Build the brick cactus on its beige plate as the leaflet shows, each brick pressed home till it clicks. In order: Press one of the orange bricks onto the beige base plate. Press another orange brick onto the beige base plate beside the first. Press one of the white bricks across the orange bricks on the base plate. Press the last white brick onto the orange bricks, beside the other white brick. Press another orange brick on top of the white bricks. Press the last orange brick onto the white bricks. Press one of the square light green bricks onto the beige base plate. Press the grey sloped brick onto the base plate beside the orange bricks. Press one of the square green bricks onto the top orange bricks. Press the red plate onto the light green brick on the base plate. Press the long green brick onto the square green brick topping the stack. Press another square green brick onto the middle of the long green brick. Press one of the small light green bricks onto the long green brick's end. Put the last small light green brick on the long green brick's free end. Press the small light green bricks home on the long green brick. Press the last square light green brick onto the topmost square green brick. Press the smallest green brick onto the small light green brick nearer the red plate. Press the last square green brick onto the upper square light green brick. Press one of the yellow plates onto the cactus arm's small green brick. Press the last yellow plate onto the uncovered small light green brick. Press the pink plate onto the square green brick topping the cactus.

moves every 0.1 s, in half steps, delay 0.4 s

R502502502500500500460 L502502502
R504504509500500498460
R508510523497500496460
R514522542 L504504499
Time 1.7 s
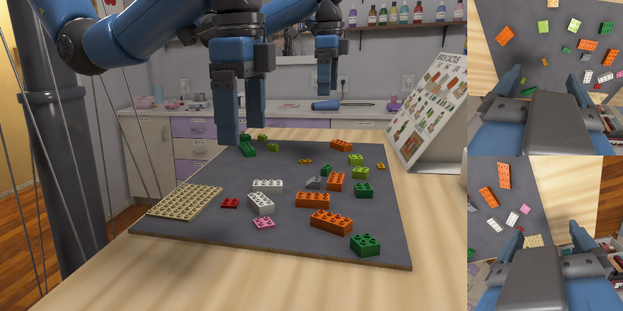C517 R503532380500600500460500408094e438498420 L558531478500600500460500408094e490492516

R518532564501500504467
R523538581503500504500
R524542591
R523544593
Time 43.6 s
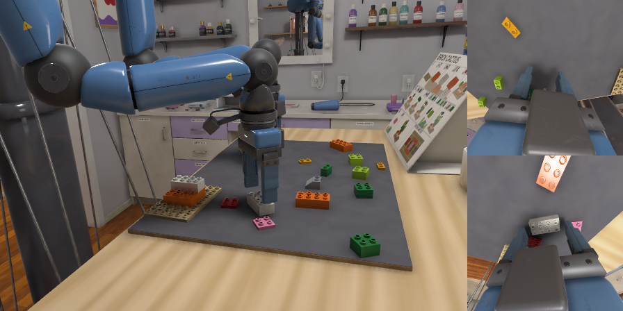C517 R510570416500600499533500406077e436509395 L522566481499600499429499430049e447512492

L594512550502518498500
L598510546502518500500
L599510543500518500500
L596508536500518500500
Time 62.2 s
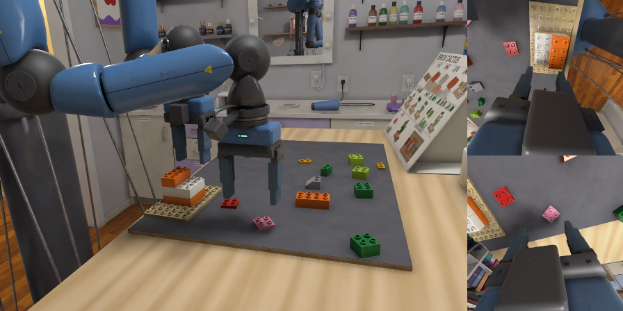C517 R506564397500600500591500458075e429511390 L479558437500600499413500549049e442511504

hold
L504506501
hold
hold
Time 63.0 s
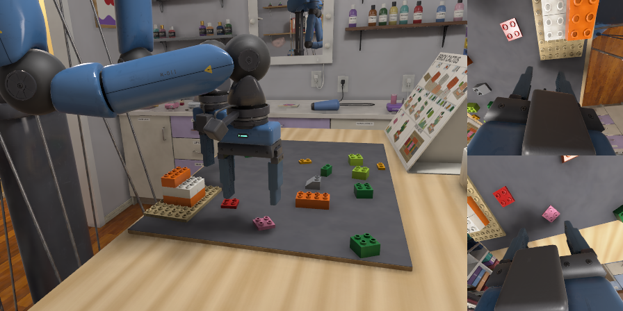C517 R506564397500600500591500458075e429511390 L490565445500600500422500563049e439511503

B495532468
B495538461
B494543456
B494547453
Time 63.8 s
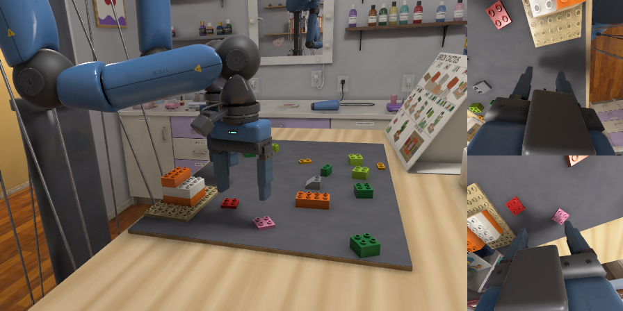C517 R502564405500600500583499444075e425511413 L493565455500600500433500574049e455511522

B495538460
B495533466
B496526473
B497518481
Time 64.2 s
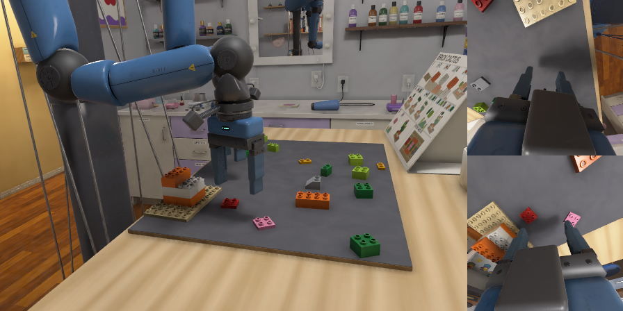C517 R499564413500600500574499432075e424511432 L499565463500600500445500583049e470511535

B498510489
hold
hold
hold
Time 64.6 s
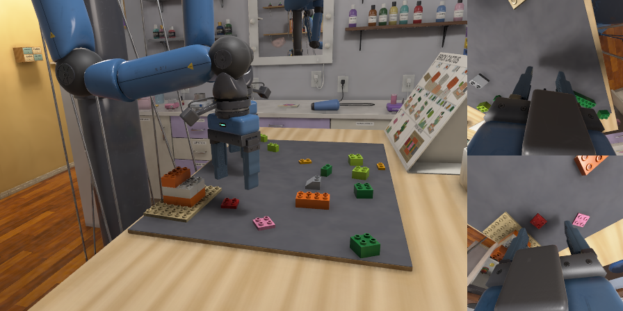C517 R499564419500600499567499426075e425511443 L503565469500600499453500588049e480511542

hold
hold
hold
hold
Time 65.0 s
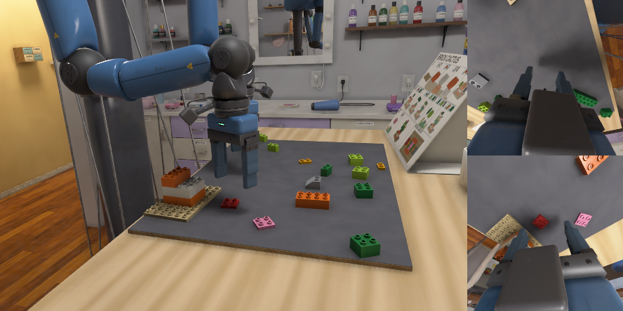C517 R498564419500600500566500425075e425511443 L503565469500600500454500589049e480511542

hold
hold
hold
hold
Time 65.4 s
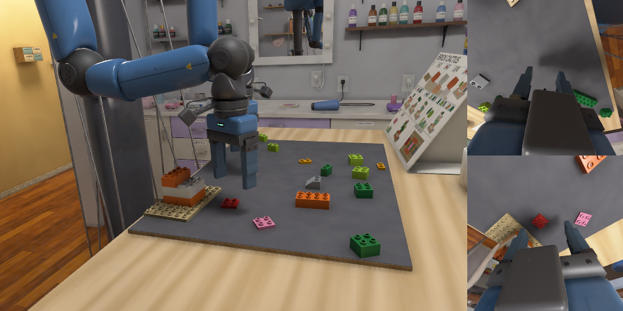C517 R498564419500600500566500425075e425511443 L503565469500600500454500589049e480511542

R518506497500498500506 L517504495
R538508495500492500500 L535504492500496500500
R564512495500478500500 L558506484500490500500
R584516491500466502500 L577510478500484500500
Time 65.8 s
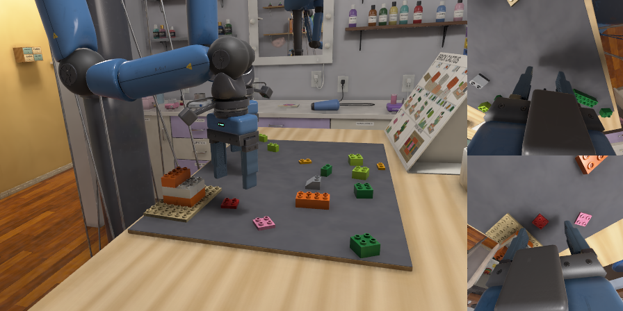C517 R498564419500600500566500425075e425511443 L503565469500600500454500589049e480511543

R599518488500456502500 L593512473502480500500
R606520489502452500500 L599510472502478500500
R600518492502454500500 L601510472500476500500
R586516493500460500500 L601510472500476500500
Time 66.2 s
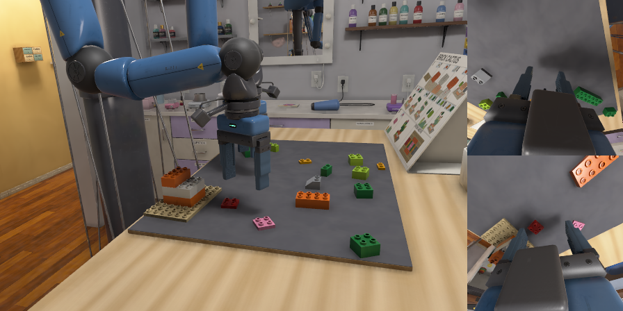C517 R508566419500600500574500433081e437508440 L512566467500600499449500586049e481512535

R562512493500472498500 L601510474500476498500
R540510495500482498500 L599510474500476498500
R520508496 L599510472500478498500
R509506496 L599510472502478500500
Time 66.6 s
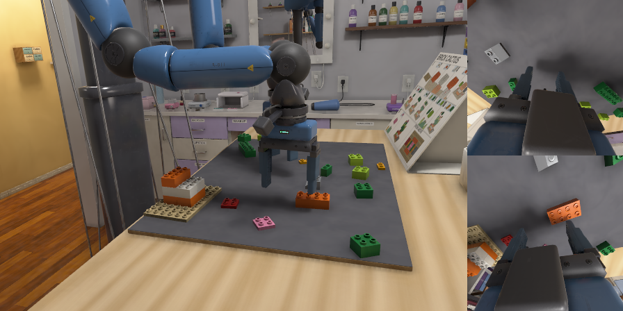C517 R529569417499600501593501462081e458499435 L534567461499600500435500576049e490512521

L591510474502478500500
R506506497500500500500 L579508476500482498500
L558508484500488498500
L537506489500492500500
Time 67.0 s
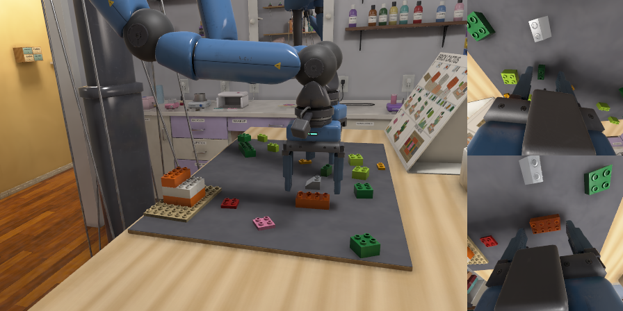C517 R536570416500600500596500473081e463495434 L555569456500600500423500564049e504508509

L517504493
L506504497
L504504497500500498500
hold
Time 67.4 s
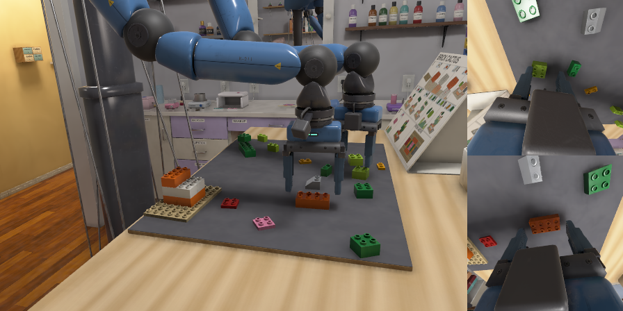C517 R536570416500600500596500473081e463495434 L570570452500600500416499554049e514504502

hold
hold
hold
L503508495
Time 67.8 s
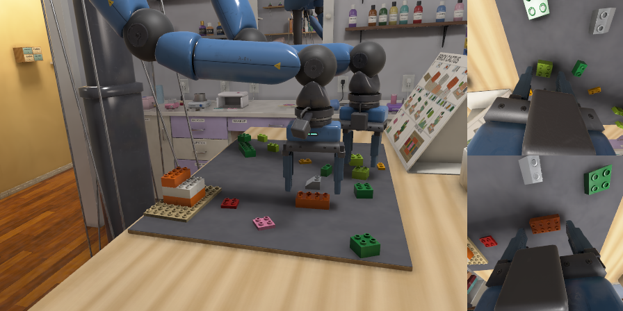C517 R536570416500600500596500473081e463495434 L571570452500600500415500553049e514503502

hold
hold
hold
R506510499
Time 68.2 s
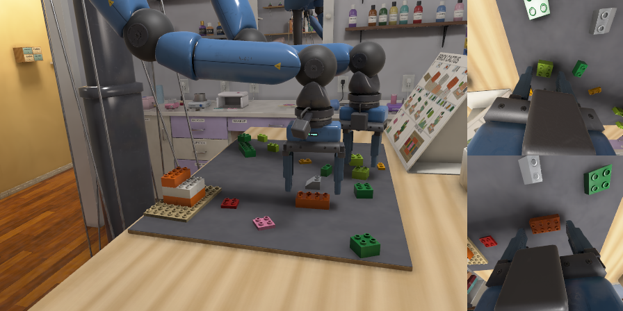C517 R536570416500600500596500473081e463495434 L571570452500600500415500553049e514503502

R506516501
R506528501
R506536499
R506530497
R506520497
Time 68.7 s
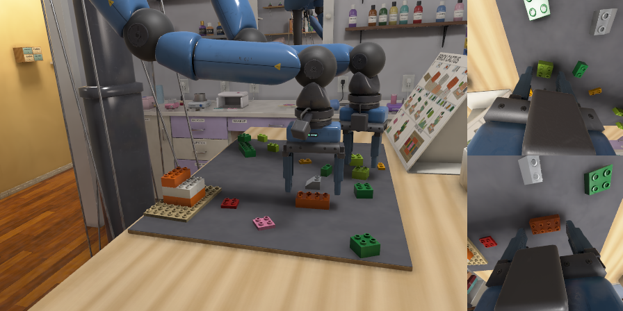C517 R536570416500600500596500473081e463495434 L571570451500600500415500553049e514503502

R508512497
hold
hold
hold
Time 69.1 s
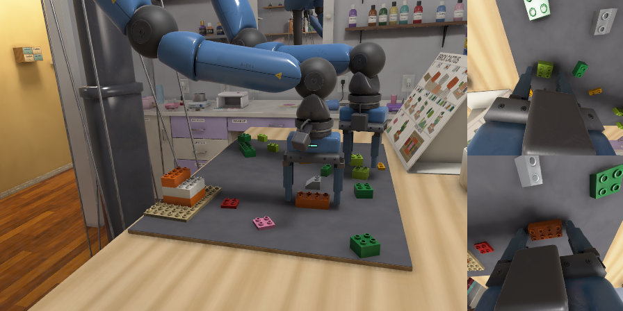C517 R536576417500600500596500473081e465494434 L571570451500600500415500553049e514503502

R504508499500502500460
R506508499500502500460
R506506497500500500460
hold
hold
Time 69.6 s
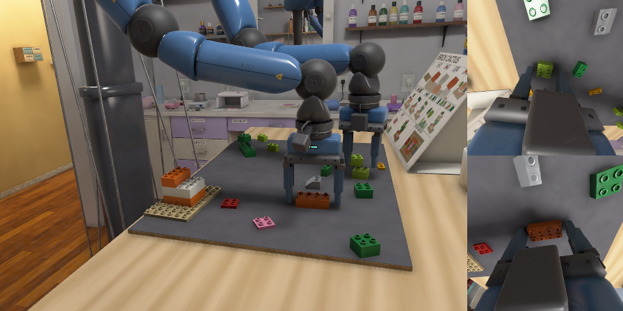C517 R536576417500600500596500473081e465494434 L571570451500600500415500553049e514503502

R506508497500500500460
R506508499500500500490
R506508499500500500490
R498502498500502500490
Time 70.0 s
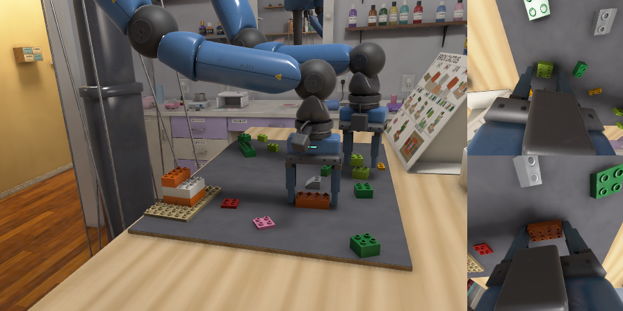C517 R536576417500600500596500473063e465494434 L571570451500600500415500553049e514503502

R486494500500506500500
R468484504500518500500
R450478505500536502500
R438476507500550502500
R432474508502558500500
